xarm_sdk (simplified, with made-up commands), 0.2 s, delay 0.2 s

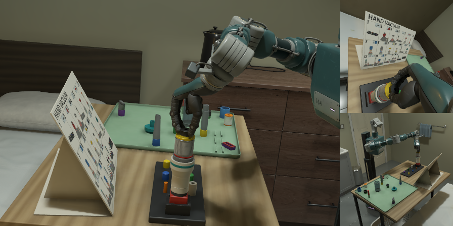R 572 168 236, 0 0 -100, 50 -86 0, 19, tips 15 28 125, 24 61 126, 6 64 126, -10 43 56, -22 42 51. Base. Camera 880 1192 615, -24 -92 -31, -97 23 7
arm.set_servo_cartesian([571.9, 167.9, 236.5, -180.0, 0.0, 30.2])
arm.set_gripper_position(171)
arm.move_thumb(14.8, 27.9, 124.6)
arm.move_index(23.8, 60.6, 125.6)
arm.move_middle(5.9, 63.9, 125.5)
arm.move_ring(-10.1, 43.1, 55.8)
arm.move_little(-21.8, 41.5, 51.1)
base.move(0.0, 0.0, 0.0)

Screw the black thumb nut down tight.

arm.set_servo_cartesian([572.1, 168.5, 237.0, -179.9, 0.2, 39.3])
arm.set_gripper_position(195)
arm.move_thumb(14.9, 26.7, 124.6)
arm.move_index(23.8, 62.7, 125.3)
arm.move_middle(5.9, 64.9, 125.5)
arm.move_ring(-10.2, 43.4, 55.6)
arm.move_little(-21.4, 41.5, 51.1)
